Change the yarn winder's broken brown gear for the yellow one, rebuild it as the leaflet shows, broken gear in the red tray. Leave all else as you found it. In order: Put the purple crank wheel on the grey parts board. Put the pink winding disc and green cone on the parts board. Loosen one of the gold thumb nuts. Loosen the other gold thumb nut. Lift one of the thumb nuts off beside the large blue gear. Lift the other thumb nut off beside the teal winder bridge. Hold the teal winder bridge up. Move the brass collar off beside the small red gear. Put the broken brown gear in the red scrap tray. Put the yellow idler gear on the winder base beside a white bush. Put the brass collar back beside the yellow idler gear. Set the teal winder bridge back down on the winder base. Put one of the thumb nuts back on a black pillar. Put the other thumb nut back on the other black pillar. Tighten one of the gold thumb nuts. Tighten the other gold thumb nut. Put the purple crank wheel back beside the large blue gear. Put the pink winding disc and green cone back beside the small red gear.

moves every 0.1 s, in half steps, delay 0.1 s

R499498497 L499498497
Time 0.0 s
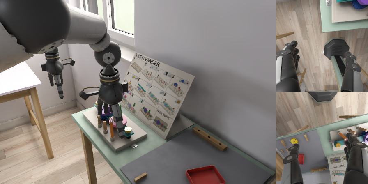C528 R475608396500600500456501590126t500425645i523574647m500574647r477574647e459513326 L401617475500600500544500410126t500576645i523426647m500426647r477426647e335512486

B503503501
B511512504
B522523508
B530532512
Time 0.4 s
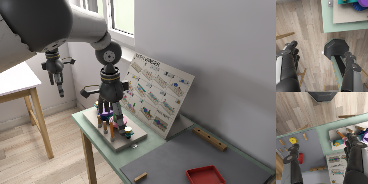C528 R476607400501600500455500589126t500425645i523574647m500574647r477574647e460513330 L401616478500600500545500411126t500576645i523426647m500426647r477426647e335512489

B536538514
B539542515
B537539514
B532534512
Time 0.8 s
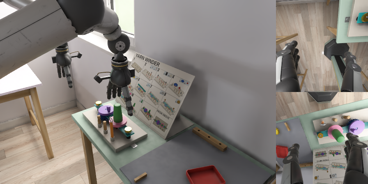C528 R481608430500600499452501587126t500425645i523574647m500574647r477574647e467513356 L402618505500600499549499413126t500576645i523426647m500426647r477426647e336512510

B524526509
B515516506
hold
hold
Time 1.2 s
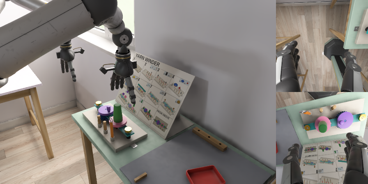C528 R482608446500600499449501586126t500425645i523574647m500574647r477574647e471513374 L402617520500600499551499414126t500576645i523426647m500426647r477426647e335511525

hold
hold
hold
hold
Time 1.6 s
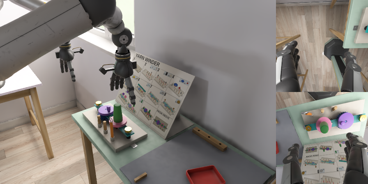C528 R482607444500600500450500586126t500425645i523574647m500574647r477574647e471513374 L402617518500600500551500414126t500576645i523426647m500426647r477426647e335511525

hold
hold
hold
hold
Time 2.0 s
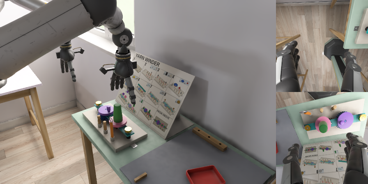C528 R482608445500600499449501586126t500425645i523574647m500574647r477574647e471513375 L402617519500600499551499414126t500576645i523426647m500426647r477426647e335512525

R492500503500494500500t500502500i500498500m500498500r500498500
R483502510500486500500t500506500i500494500m500494500r500494500
R474504518502478501500t500509500i500491500m500491500r500491500
R468504520502470501500t500510500i500490500m500490500r500490500
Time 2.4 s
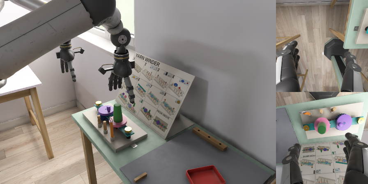C528 R480608447500600500443501582122t500429645i523569647m500569647r477569647e471513376 L402617519500600499551499414126t500576645i523426647m500426647r477426647e335512525

R466504521502468501500t500510499i500490499m500490499r500490499
R464504525502466501500t500508499i500490499m500490499r500490499
R464504525501466503500t500506500i500496500m500496500r500496500
R464504526501466503500t500506500i500496500m500496500r500496500
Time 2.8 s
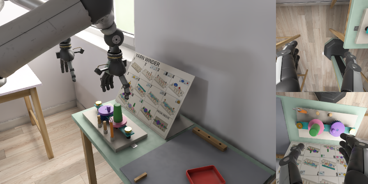C528 R473609453499600500424499566099t500440645i523556646m500556646r477556646e469513380 L402617519500600500551499414126t500576645i523426647m500426647r477426647e335512525

R464504526502466501500t500502500i500498500m500498500r500498500
R462504526502464501500t500508502i500491501m500491501r500491501
R463506524502466501500t500498499i500499500m500499500r500499500e479496532
R465510523502466501500t500501499i500499500m500499500r500499500
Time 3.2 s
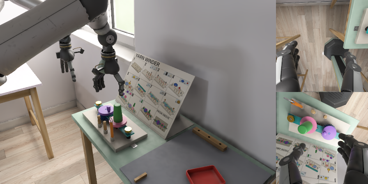C528 R465611459498600501410498543089t500444646i523551647m500551647r477551647e465513387 L402617519500600500551499414126t500576645i523426647m500426647r477426647e335512525

R470520520502470501500t500503500i500498500m500498500r500498500
R474534518502476501500t500522499i500488500m500488500r500488500
R483556510500486500500t500501500i500501500m500501500r500501500
R493568502500496500500t500498500i500504500m500504500r500504500
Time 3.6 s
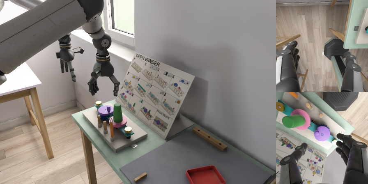C528 R458617464498600501403498524075t500453646i523546647m500546647r477546647e462514393 L402617519500600500551499414126t500576645i523426647m500426647r477426647e335511525

R497556497
R499538497t500496499
R499518497
hold
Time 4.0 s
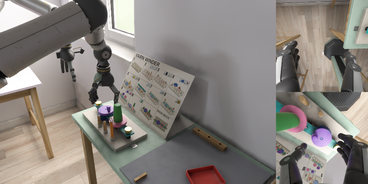C528 R458629464497600500403497523087t500447645i523552647m500552647r477552647e463522396 L402617519500600500551500414126t500576645i523426647m500426647r477426647e335511525

hold
hold
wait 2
R500496496
hold
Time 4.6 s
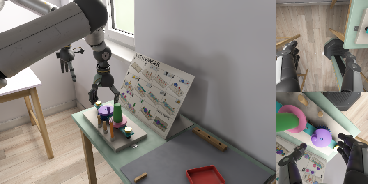C528 R458629464498600501403497523087t500446645i523552647m500552647r477552647e463522396 L402617519500600499551499414126t500576645i523426647m500426647r477426647e335511525

hold
R500498496
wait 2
R500512500
R501528503
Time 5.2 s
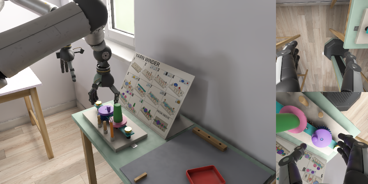C528 R458629464498600501403498523087t500446645i523552647m500552647r477552647e463522396 L402617519500600500551499414126t500576645i523426647m500426647r477426647e335511525

R501538503
R500540500
R499534497e497520512
R499526497
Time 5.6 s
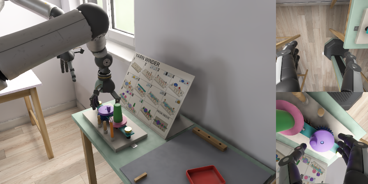C528 R458637465497600500403497523087t500446645i523552647m500552647r477552647e463527398 L402617519500600499551499414126t500576645i523426647m500426647r477426647e335511525

R499512497
hold
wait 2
Rt500506500i500497500m500497500r500497500
Rt500509500i500494500m500494500r500494500
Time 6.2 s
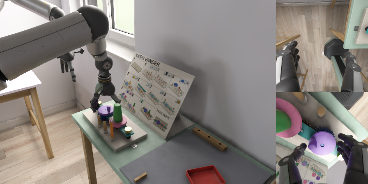C528 R459640465498600501403498523087t500447645i523552647m500552647r477552647e463529399 L402617519500600499551499414126t500576645i523426647m500426647r477426647e335511525

R499500497t500512500i500491500m500491500r500491500
Ri500489500m500489500r500489500
Rt500506500i500489500m500489500r500489500
Rt500493500i500488500m500501500r500488500
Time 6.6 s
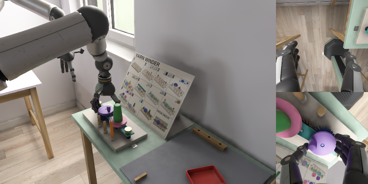C528 R459640465498600501403498523071t500456645i523542647m500545647r477542647e463529399 L402617519500600499551499414126t500576645i523426647m500426647r477426647e335511525

Ri500488500r500488500
Ri500488500r500500499
Rt500508500i500498499m500497500r500498499
Rt500523498i500493498m500489499r500492498
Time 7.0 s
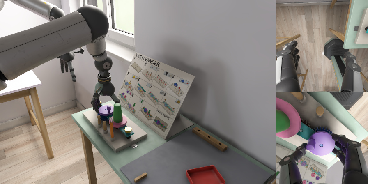C528 R458640465497600501403497523077t500450645i523533647m500545647r477535647e463529399 L402617519500600499551499414126t500576645i523426647m500426647r477426647e335511525

Rt500535493i500487496m500483498r500485497
Rt500534493i500483496m500484498r500482497
R501492498t500534491i500480495m500481497r500479495
R499482497t500533492r500478495
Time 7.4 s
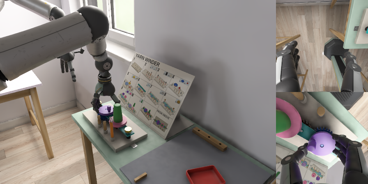C528 R458640465497600501403497523067t500457645i523533647m500542647r477536646e463529399 L402617519500600500551499414126t500576645i523426647m500426647r477426647e336511525

R499474497
R501470498
R499464497
R499462497
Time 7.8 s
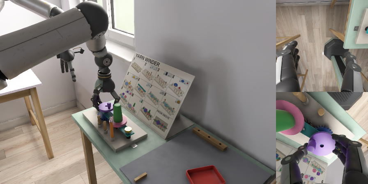C528 R459635465498600501403498523067t500457645i523533646m500542647r477535646e463526398 L402617519500600499551499414126t500576645i523426647m500426647r477426647e335511525

R499446497
R499422497
R510416485e492448477
R531420465500498500500
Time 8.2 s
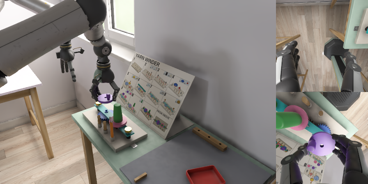C528 R459621465498600501403498523067t500457645i523533646m500542647r477535646e462519395 L402617519500600499551499414126t500576645i523426647m500426647r477426647e335511525

R551444443500496500500
R567476430
R576496423499496502500
R579500420e526492439
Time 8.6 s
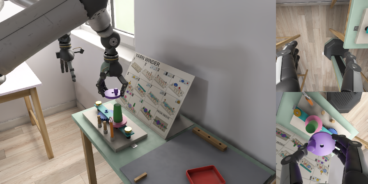C528 R471612452498600501402497521067t500457645i523533646m500542647r477535646e466511383 L402617518500600500551499414126t500576645i523426647m500426647r477426647e335512525

R577498421500496500500e519490441
R576498418e520498439
R576500418499496497500e527516438
R577498419499496497500e529526438
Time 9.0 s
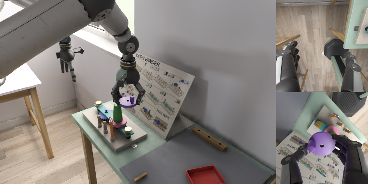C528 R488612435497600501402497518067t500457645i523533646m500542646r477535646e472509368 L402617519500600499551499414126t500576645i523426647m500426647r477426647e335512525

R577500419500496500500e525528441
R575500420500496500500
R576498418e515522450
R571498418
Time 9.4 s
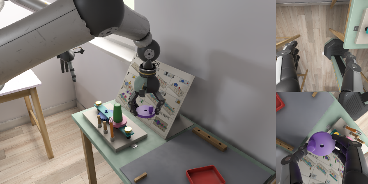C528 R506612417497600501401497515067t500457645i523533646m500542646r477535646e477514354 L402617518500600500551499414126t500576645i523426647m500426647r477426647e335512525

R563512424
R547532441500498500500
R531554461e516546487
R514570482e518554498
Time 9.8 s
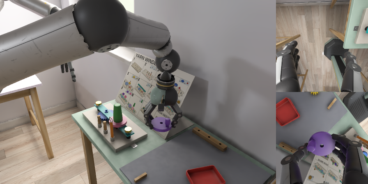C528 R518617403497600501401497514067t500457645i523533646m500542646r477535646e479519345 L402617518500600500551500414126t500576645i523426647m500426647r477426647e335512525

R501576496e517556507
R497578501e516562509
R498578499
R497580497
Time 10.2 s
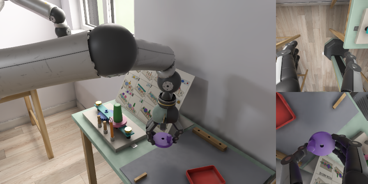C528 R519635402497600500401497514067t500457645i523533646m500542646r477535646e483531344 L402617518500600500551500414126t500576645i523426647m500426647r477426647e335511525

R498570499
R497554501
R498538499
R497526497
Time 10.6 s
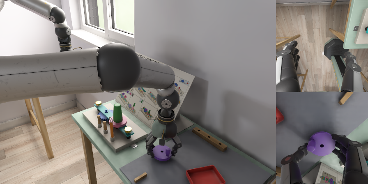C528 R519649402497600500401497514067t500457645i523533646m500542646r477535646e484541347 L402617518500600500551500414126t500576645i523426647m500426647r477426647e335511525

R499514497
R498506499
hold
R499506497
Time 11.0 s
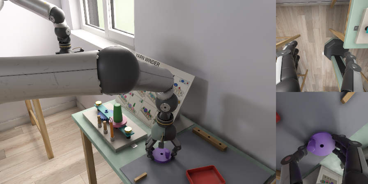C528 R519651402498600500401498514067t500457645i523533646m500542646r477535646e485543347 L402617518500600500551499414126t500576645i523426647m500426647r477426647e335511525

hold
Rt500517497i500490498m500490499r500489498 L495496502500498500500
R499504497501500503500t500499500i500499500m500499500r500499500 L486494507499492497500
Ri500501500m500501500r500501500 L477492515498484495500
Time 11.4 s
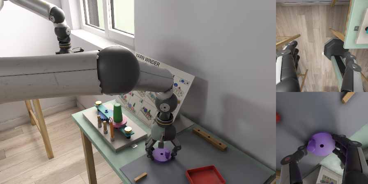C528 R519651402499600500401498514067t500457644i523533646m500542647r477536646e485543347 L401617519501600499552499415126t500576645i523426647m500426647r477426647e335512525

R499502497 L468488520497480492500
R499498497t500499500i500501500m500501500r500501500 L463486522497476492500
R499496497i500501500 L462488519497472492500
R501492498t500495500i500505500m500504500r500505500 L462492515493472491500
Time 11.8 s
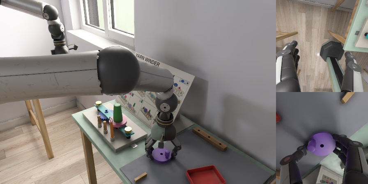C528 R519651402498600500401498514071t500455644i523535646m500544647r477538647e485543347 L394615524507600497565494425126t500576645i523426647m500426647r477426647e322517526

R499486497t500491501i500513500m500509500r500513500 L464496509489474489500
R498474499t500489501i500517500m500511500r500514500 L471502502487476489500
R496458499t500493500i500513500m500507500 L480508492485478488500
R499438497t500497500m500502500 L494514478482482486500
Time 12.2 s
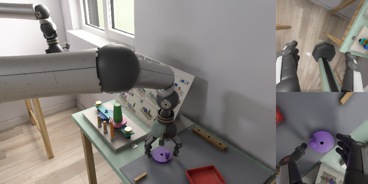C528 R519647402498600501401497514089t500446645i523549647m500553647r477550647e485541346 L388614525517598491578481440126t500576645i523426647m500426647r477426647e305534526

R501414498t500500499i500502500m500499500 L508518462479486487500
R499400497t500501500e490444494 L520516454477490487500
R500392496e486438497 L532516442475492486500
R493396506500504500500 L541512435477498487500
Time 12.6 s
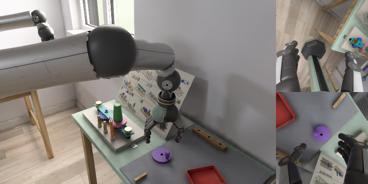C528 R519628402498600501401498514089t500446645i523553647m500553647r477552647e483531343 L392618517529593477580463453126t500576645i523426647m500426647r477426647e299554524

R481412525500510500500 L546506432480504490500
R467440549497518501500 L551500430482508491500
R455474575499528502500e491476561 L552496428484510491500
R447496591499532502500e491486572 L553494426486514492500
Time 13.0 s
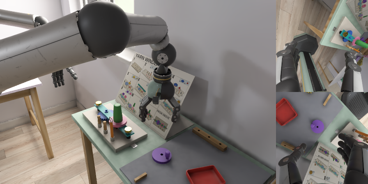C528 R514612410498600501403498525089t500446645i523553647m500553647r477552647e480522345 L403620502534586462576451456126t500576645i523426647m500426647r477426647e304539526

R442498593500532500500e493500571 L552488428488518491500
R437498589500534500500e490500569 L550486440495518496500
R430500578500532500500e486494563 L541486467504518501500
R418500564502526501500e487494549 L531488487513516505500
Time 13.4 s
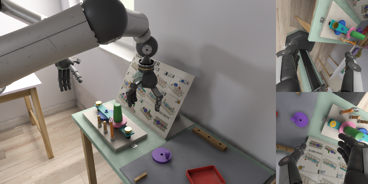C528 R501612431498600501412498548089t500446645i523553647m500553647r477552647e478520360 L414618489530583454569447450126t500576645i523426647m500426647r477426647e320524528

R407498551502518501500e492502538 L522490498520514508500
R405508533500510500500e495510528 L514494508524510510500
R406528525502508501500e499518525 L515494517528510511500
R431552516501506503500 L513496522527510513500
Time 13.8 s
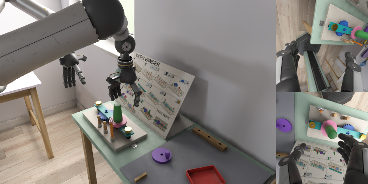C528 R481613441499600501419498559089t500446645i523553647m500553647r477552647e476519369 L418617490520591465567461437126t500576645i523426647m500426647r477426647e335513526

R470572505 L515496523527510513500
R491576501 L513496527527510513500e566468475
R501556496 L511496526525510512500e558482480
R499534497 L510496523526510510500e553494485
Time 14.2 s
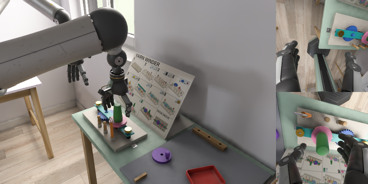C528 R475628443497600501420497561089t500446645i523553647m500553647r477552647e477527373 L421616496509598483564481426126t500576645i523426647m500426647r477426647e349504520

R497512497 L507496520524508510500e548502489
L507496516518506509500e540504492
L504498510513504505500e530506495
L502498505507502503500e519504497
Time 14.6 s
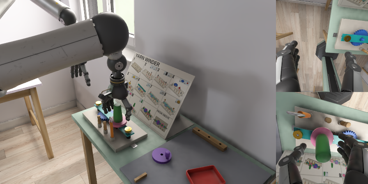C528 R475631443498600501420497560089t500446645i523553647m500553647r477552647e478530374 L423616502501600498560498420126t500576645i523426647m500426647r477426647e359503517

Le512504498
hold
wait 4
L497498497
hold
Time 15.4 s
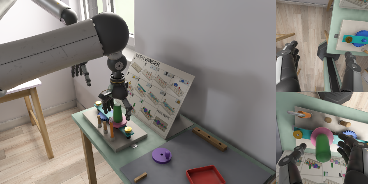C528 R475631443498600502420497560089t500446645i523553647m500553647r477552647e478530374 L423616502500600500560500420126t500576645i523426647m500426647r477426647e360504517

hold
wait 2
L498496499
L495494502500498500500
L493494506
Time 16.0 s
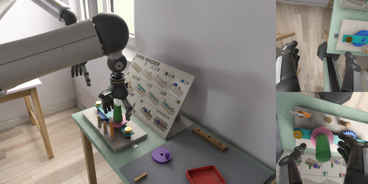C528 R475631443498600502420497560089t500446645i523553647m500553647r477552647e478530374 L423616502500600500560500420126t500576645i523426647m500426647r477426647e360504517

L489494511501496498500e492496499
L486492514499494497500e486492499
L483490517498492499500e480492501
L481490520499492497500e478494502
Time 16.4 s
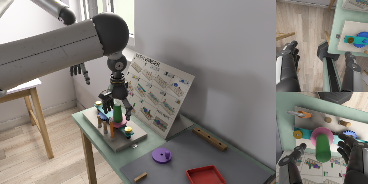C528 R475631443498600502420497560089t500446645i523553647m500553647r477552647e478530374 L421615505501600499563499422126t500576645i523426647m500426647r477426647e357502517

L480490522499492497500e471494503
L476488523497490497500e470492501
L471486523495488496500e463492500
L470486522495488496500e459494501
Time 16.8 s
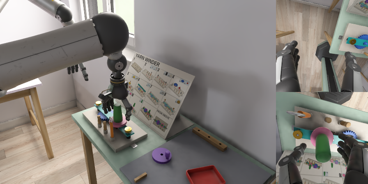C528 R475631443497600502420497560089t500446645i523553647m500553647r477552647e478530374 L416613510503600498568496426126t500576645i523426647m500426647r477426647e349501518

L467488523495486496500e457496500
L468488522493486495500e454498501
L467490517490486494500e452500500
L466492515490486494500e448502501
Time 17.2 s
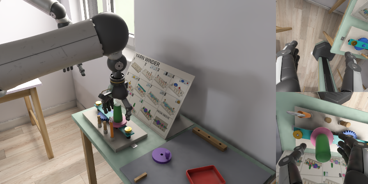C528 R475631443498600502420497560089t500446645i523553647m500553647r477552647e478530374 L410610515507600493575490434126t500576645i523426647m500426647r477426647e338500518

L466492510488486491500e446506500
L465494506487486490500e442510501
L468496498485486490500e442516501
L473498493483486489500e444522501
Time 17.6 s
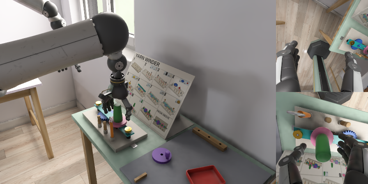C528 R475631443498600502420497560089t500446645i523553647m500553647r477552647e478530374 L402609518515598485580479444126t500576645i523426647m500426647r477426647e324501518

L475502488480488486500e442526501
L478504479478490485500e444532501
L483504472476490484500e445538502
L490502466476492484500e449544503
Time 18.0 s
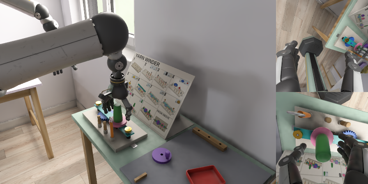C528 R475631443498600502420497560089t500446645i523553647m500553647r477552647e478530374 L397610515527592472582463456126t500576645i523426647m500426647r477426647e310507518

L495502457474494483500e455548504
L503504449471496480500e459554505
L510502444469496479500e463562507
L514500437467498480500e470566510
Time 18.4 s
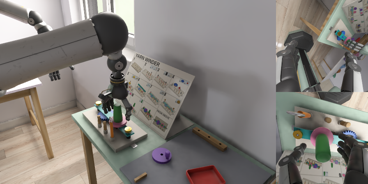C528 R475631443497600502420497560089t500446645i523553647m500553647r477552647e478530374 L397610506541580456577444470126t500576645i523426647m500426647r477426647e299518518

L516502433465498480500e479568509
L518502434464498482500e487568510
L520498435461498484500e493568512
L519496436461498484500e500564511
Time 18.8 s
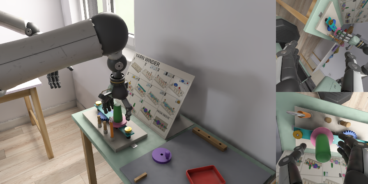C528 R475631443498600502420497560089t500446645i523553647m500553647r477552647e478530374 L401610492552559439568428488126t500576645i523426647m500426647r477426647e294531519

L518494432461500484500e506562511
L518488432462502487500e507558514
L517486429462504487500e518558514
L520486428466508489500e528558516
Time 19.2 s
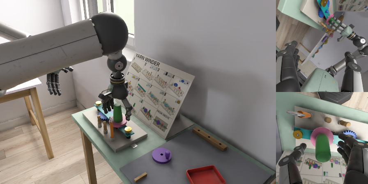C528 R475631443498600502420497560089t500446645i523553647m500553647r477552647e478530374 L406608478557533425560421511126t500576645i523426647m500426647r477426647e294544522

L526494435479516494500e541564521
L536504448498522499500e557560525
L543512461514526503500e579546529
L545510468523528507500
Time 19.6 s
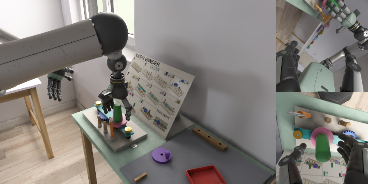C528 R475631443498600502420497560089t500446645i523553647m500553647r477552647e478530374 L411607464550517415558420518126t500576645i523426647m500426647r477426647e303557526

L537506476527526508500
L529502481525522508500e579506518
L523498485522518509500e575488517
L517498490522514511500e566480513
